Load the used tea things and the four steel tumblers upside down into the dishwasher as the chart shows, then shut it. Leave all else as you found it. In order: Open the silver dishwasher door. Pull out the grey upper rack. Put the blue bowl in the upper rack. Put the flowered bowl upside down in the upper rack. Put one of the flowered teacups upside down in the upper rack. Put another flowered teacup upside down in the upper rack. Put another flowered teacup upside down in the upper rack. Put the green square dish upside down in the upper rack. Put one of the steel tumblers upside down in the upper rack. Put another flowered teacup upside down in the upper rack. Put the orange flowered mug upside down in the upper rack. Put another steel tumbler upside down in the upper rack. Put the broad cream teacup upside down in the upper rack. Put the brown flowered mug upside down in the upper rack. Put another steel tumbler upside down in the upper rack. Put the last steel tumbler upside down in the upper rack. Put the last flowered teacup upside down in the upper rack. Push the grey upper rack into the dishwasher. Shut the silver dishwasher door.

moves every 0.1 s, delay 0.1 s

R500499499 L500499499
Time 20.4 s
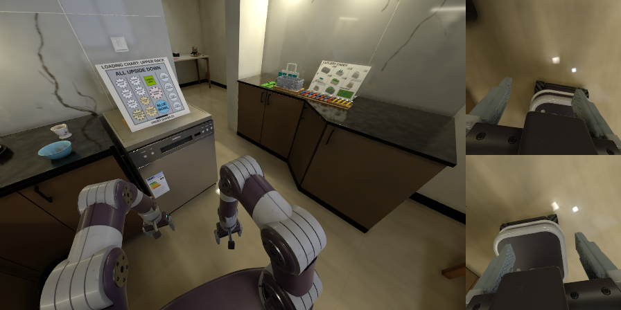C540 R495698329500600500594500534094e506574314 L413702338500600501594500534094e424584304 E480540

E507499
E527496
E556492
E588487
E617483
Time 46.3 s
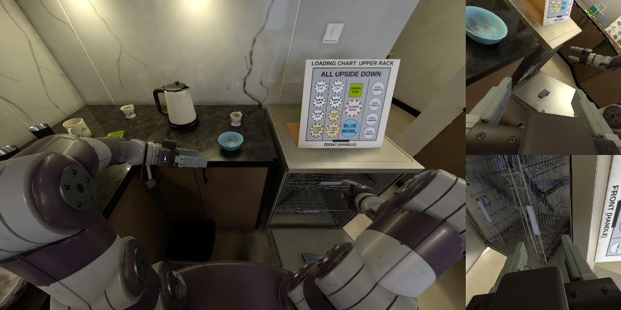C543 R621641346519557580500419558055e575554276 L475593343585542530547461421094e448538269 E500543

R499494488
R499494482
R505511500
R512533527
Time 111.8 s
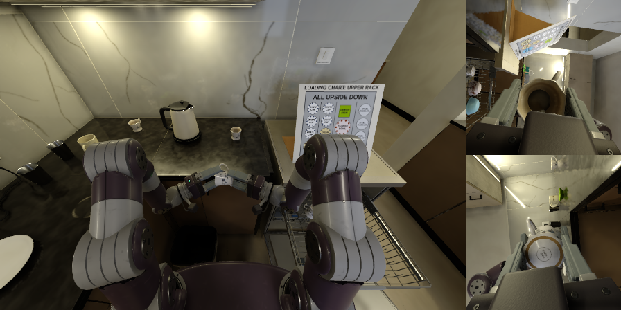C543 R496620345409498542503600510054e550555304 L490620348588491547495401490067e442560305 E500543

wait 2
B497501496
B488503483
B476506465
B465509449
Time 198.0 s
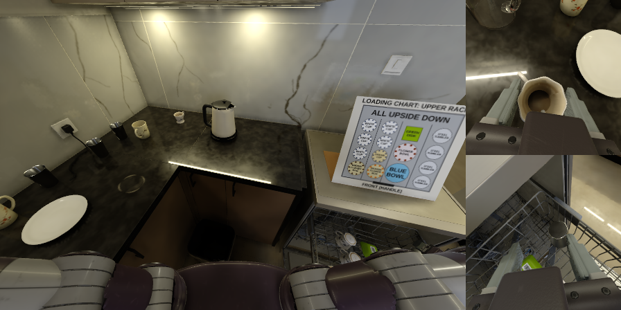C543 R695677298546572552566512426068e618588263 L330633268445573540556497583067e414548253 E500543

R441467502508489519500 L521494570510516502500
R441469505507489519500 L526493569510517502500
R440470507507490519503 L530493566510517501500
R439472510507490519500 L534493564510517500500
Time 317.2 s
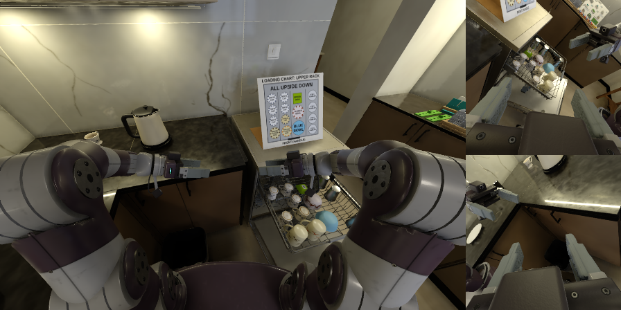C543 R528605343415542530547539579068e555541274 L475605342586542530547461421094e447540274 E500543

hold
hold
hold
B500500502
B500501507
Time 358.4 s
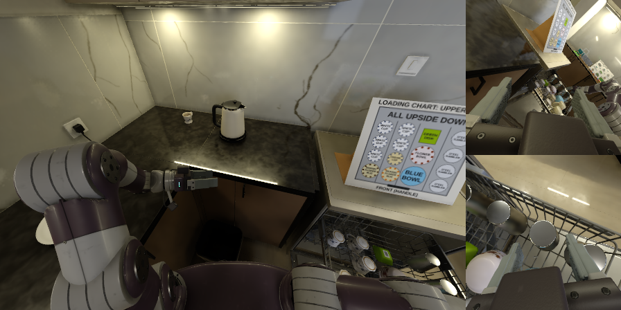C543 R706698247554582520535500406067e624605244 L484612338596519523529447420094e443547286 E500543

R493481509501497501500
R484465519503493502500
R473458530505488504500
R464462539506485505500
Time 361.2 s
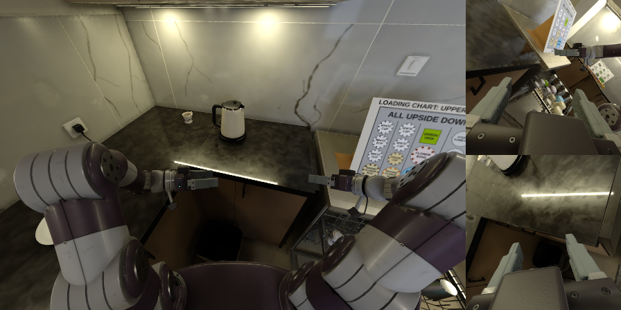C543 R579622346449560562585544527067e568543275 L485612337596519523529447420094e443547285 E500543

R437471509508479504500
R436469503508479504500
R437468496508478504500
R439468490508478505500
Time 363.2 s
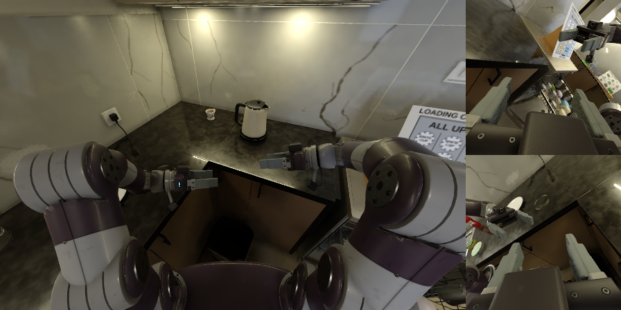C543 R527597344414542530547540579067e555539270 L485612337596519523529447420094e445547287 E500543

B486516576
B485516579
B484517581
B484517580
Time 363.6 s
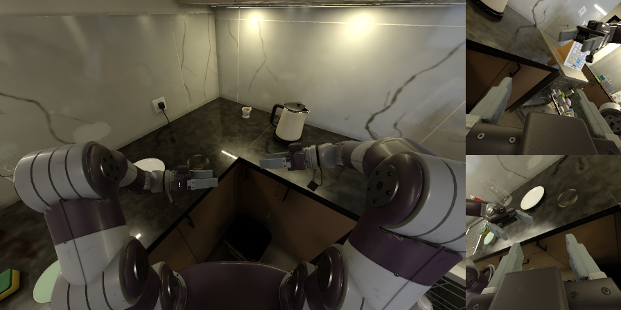C543 R527597344415542530547540579067e554539271 L485612337596519523529447420094e443547285 E500543

B485516578
B486515575
B487515569
B488514562
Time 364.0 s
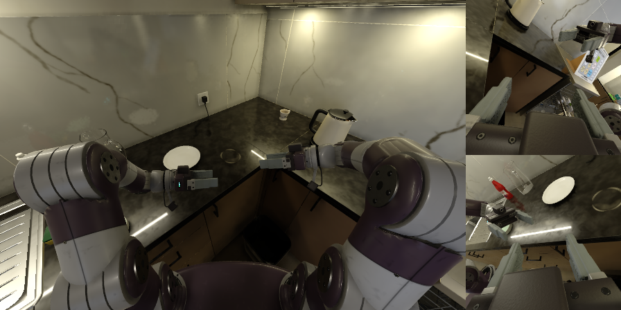C543 R527597344415542530548540579067e554539271 L485612337596519523529447420094e443547286 E500543

B490512553
B492509543
B494507532
B496504521
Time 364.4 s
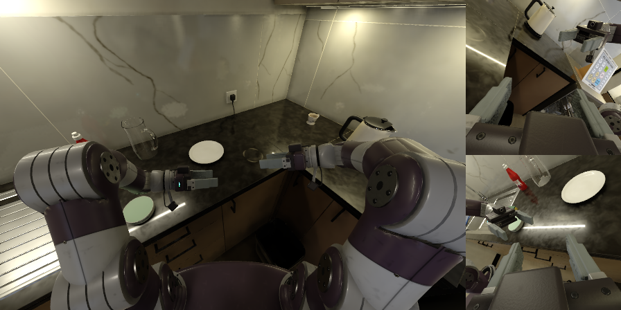C543 R527597344415542530548540579067e555539271 L485612337596518523529447420094e444547286 E500543

B499501510
B504498510
B511493520
B519488535
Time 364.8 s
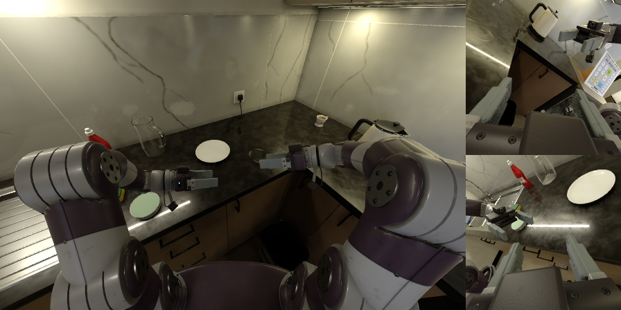C543 R527597344415542531548539579067e554539271 L485612338596519523529447420094e443547286 E500543

B526484549
B533482560
B538479569
B540478573
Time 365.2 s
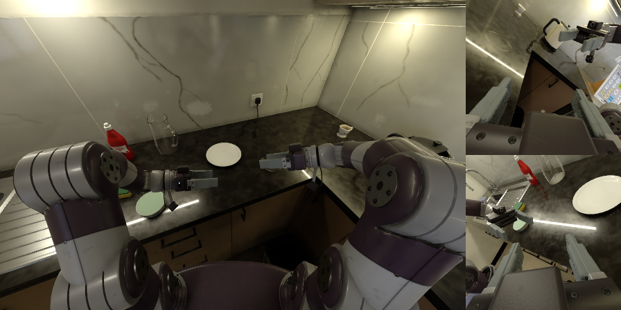C543 R527597344415542531548540579067e553539269 L485612338596519523529447420094e443547286 E500543

B540478575
B539479572
B536480567
B531482558
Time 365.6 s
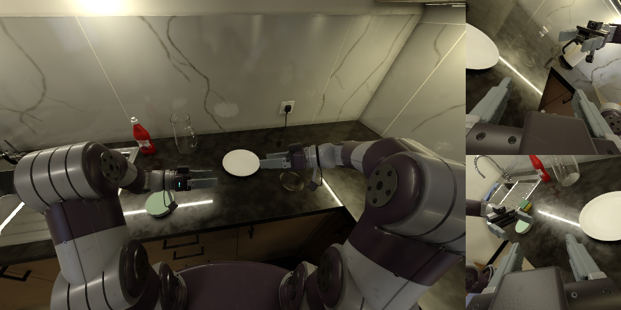C543 R527597344414542530547540579067e553539271 L485612337596519523529447420094e443547285 E500543

B524485546
B517489533
B509495517
hold
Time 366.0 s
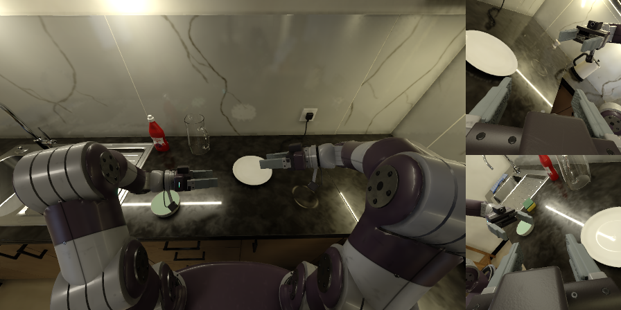C543 R527597343414542530547540579067e553539269 L484612337596519523529447420094e442547284 E500543

hold
hold
hold
hold
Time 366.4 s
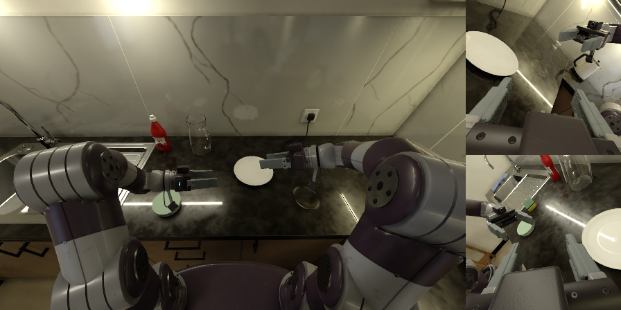C543 R527597344415542530548540579067e554539271 L485612337596519523529447420094e443547286 E500543

R500502499 L500502499
R500509499e500509500 L500509499e500509500
R500516499e500518499 L500516499e500518499
R500518499e499521498 L500518499e501520498
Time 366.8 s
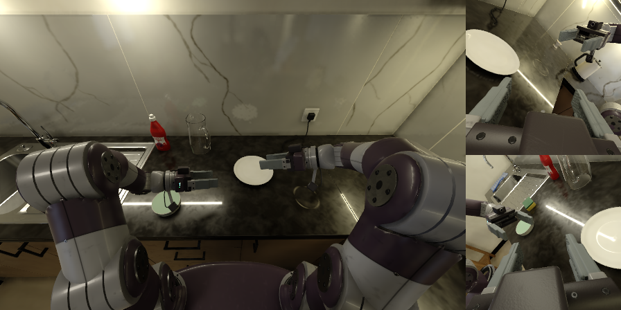C543 R527598344415542530548540579067e554538272 L485613337596519523529447420094e443546286 E500543

R500513499e499515499 L500513499e500515498
Re500507500
hold
hold
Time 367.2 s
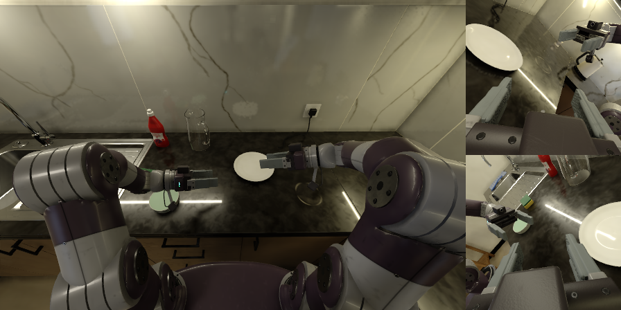C543 R527597344414542530547540579067e554539271 L485612337596519523529447420094e443547285 E500543

hold
hold
B503496501
B508489502
B512483503
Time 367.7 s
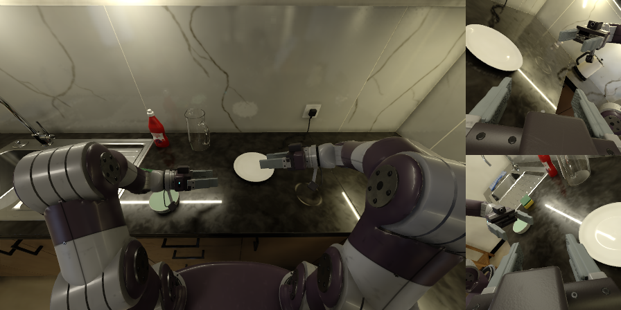C543 R528597344415542531548539579067e554539271 L485612338596518523529447420094e444547286 E500543

B511486503
hold
hold
hold
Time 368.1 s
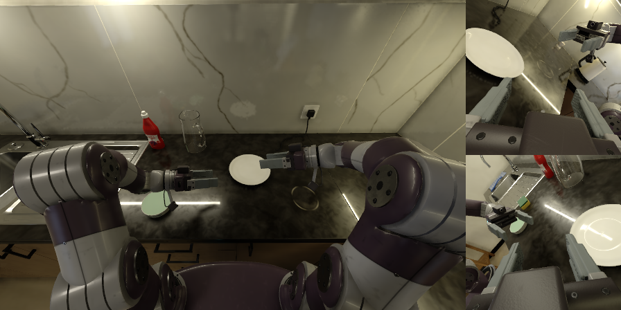C543 R527598343414542530547540578067e553539270 L484612337595519523530447420094e442547284 E500543

hold
hold
hold
hold
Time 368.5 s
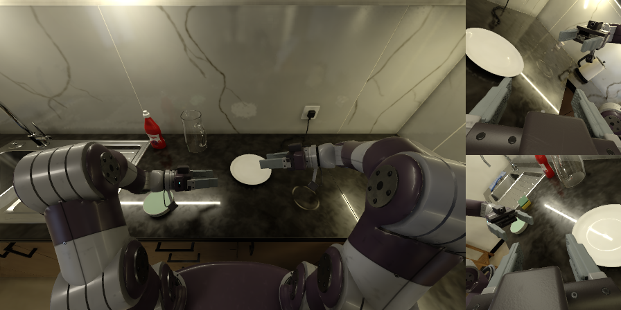C543 R527597344414542530547540579067e554539271 L485612337596519523529447420094e443547285 E500543

hold
R512503511509502495500
R527508524518504491503
R537511532522505487500
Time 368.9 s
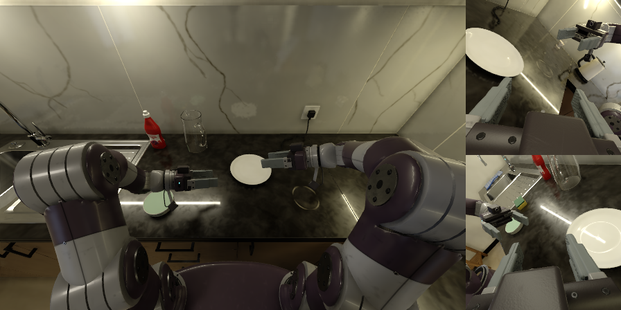C543 R529598345416543533549535580067e554540272 L485612337596519523529447420094e443547285 E500543

R541511533523506484506
R544511532524506482500
R547511530523506481504
R549511527521506479500
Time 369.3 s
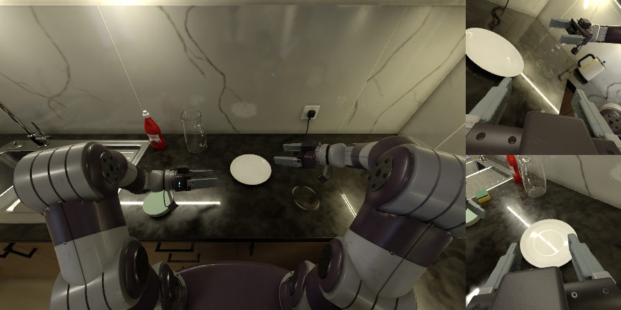C543 R545602359428545553558496582073e559542277 L485612337596519523529447420094e443547285 E500543

R551511525520506478504
R554511522519506476500
R555510519517506475504
R556510517516506474500
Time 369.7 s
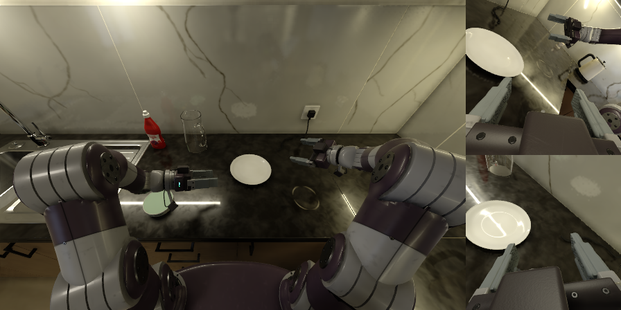C543 R569608371449546572554452569085e565544281 L485612337596519523529447420094e443547285 E500543

R558510514515506474503
R559510511513506473500
R560510508511507472503
R560510505509507471500
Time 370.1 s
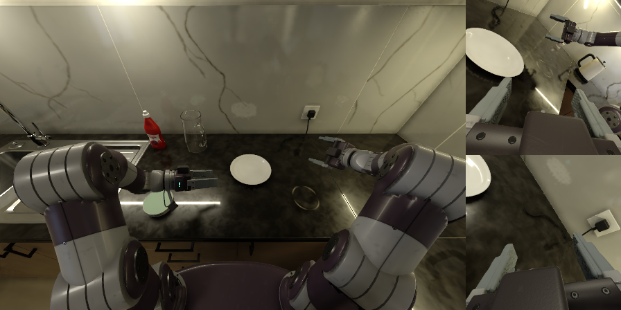C543 R593612377471545584534422553091e571548284 L485612337596519523529447420094e443547285 E500543

R561510501507507471500
R562509498505507470500
R562509496504507470500
R562509492503507470500
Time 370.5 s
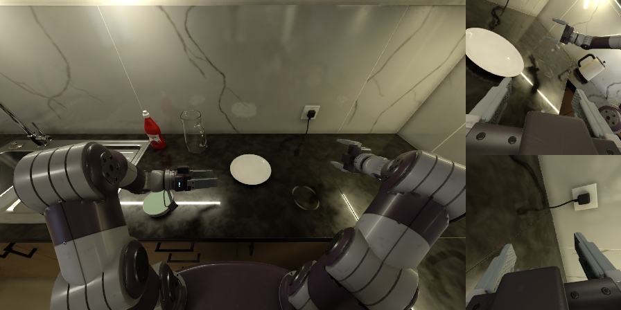C543 R619617378497543590502410543091e578553286 L485612337596519523529447420094e443547285 E500543

R561509489501507471500
R560508486499508471500
R560508483498509470500
R560508480496509470500
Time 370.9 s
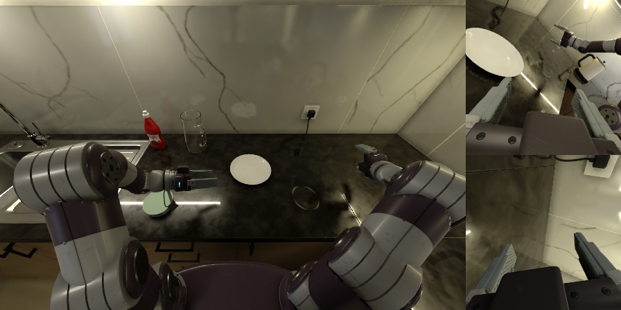C543 R644621374523539589469416544091e585559286 L485612337596519523529447420094e443547285 E500543

R558508477494509471500
R557508474493509472500
R555507472492510472500
R554507469491510473500
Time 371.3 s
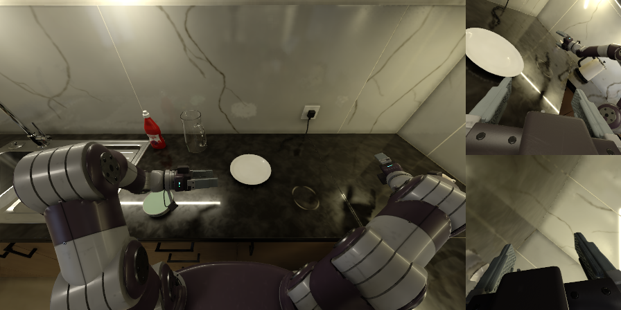C543 R668625365547531583444438555091e591568286 L485612337596519523529447420094e443547285 E500543

R553507466489511473500
R550506464488511474500
R548507463487511475500
R546507462487512476500
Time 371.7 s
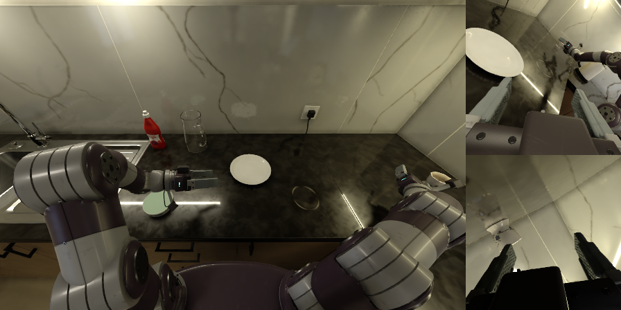C543 R690628351568522570435472571091e597579284 L485612337596519523529447420094e443547285 E500543

R544506467488512478500
R542505485492508485500
R538504504496505493500
R523503508
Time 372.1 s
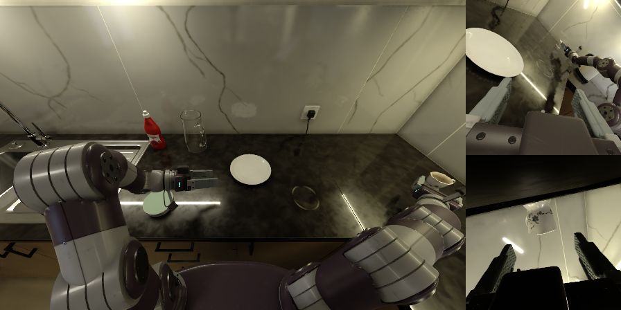C543 R708631343580513559441499581091e604592283 L485612337596519523529447420094e443547285 E500543

hold
R499496499
hold
R501499501
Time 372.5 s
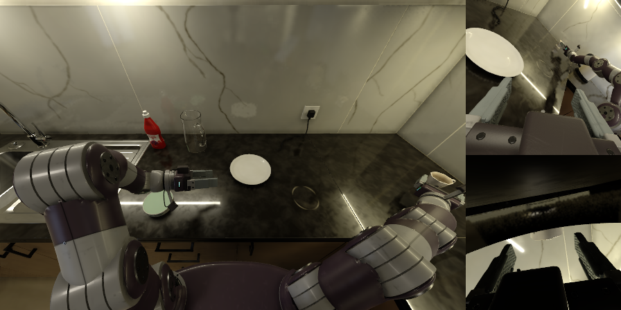C543 R712632345581512557442500582091e608597285 L484612337596519523529447420094e443547285 E500543

R510502510
R519503519499499499500
R523504522
R523503519
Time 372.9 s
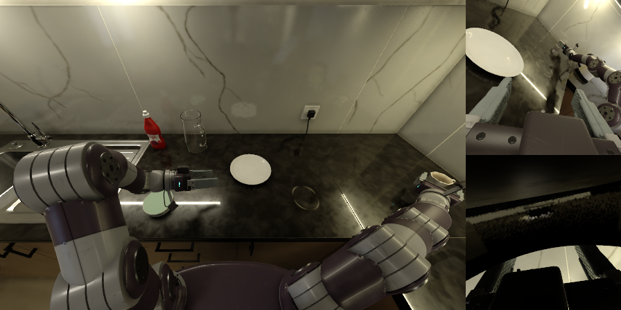C543 R718633350581512558442501581091e611602287 L485612337596519523529447420094e443547285 E500543

R518501514
R514500509
R507499504
hold
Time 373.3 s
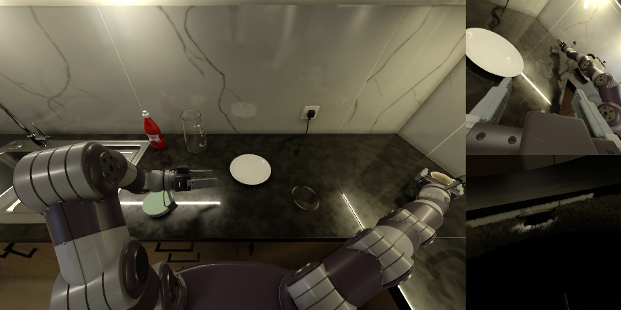C543 R725634356581512558441501581091e617612292 L484612337596519523529447420094e443547285 E500543

R499497499
R499497499501500500460
R499498499501500500460
R499499499500500500460
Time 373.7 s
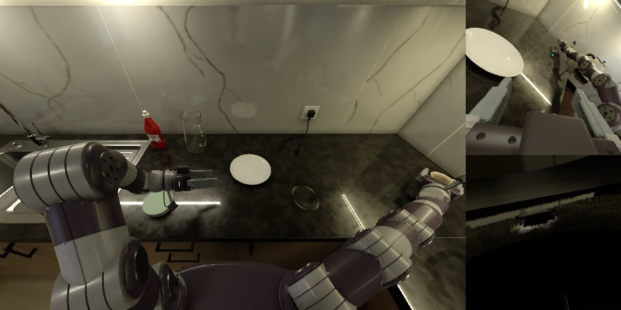C543 R725634356581512558442500581077e618613292 L484612337596519523529447420094e443547285 E500543

R499499499500500500460
R499499499500500500490
R499499499500500500490
R499499499500500500490
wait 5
R487493493e491478496 L501499501498500501500e500501500
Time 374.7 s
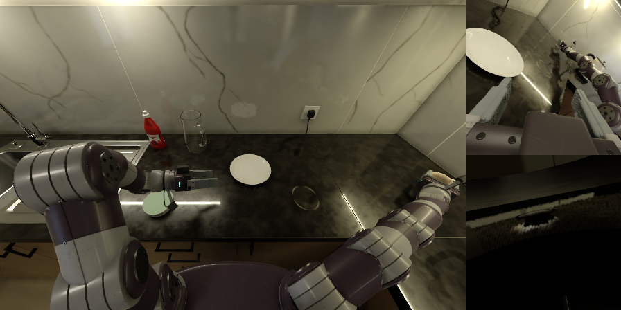C543 R725634356581512558442500581066e618613292 L484612337596519523529447420094e443547285 E500543

R473488487e481460491 L502498504495500503500e502500499
R462481481 L502497504494500504500
R458480480 L502497504493500504500
R453479479 L503498504493501505500
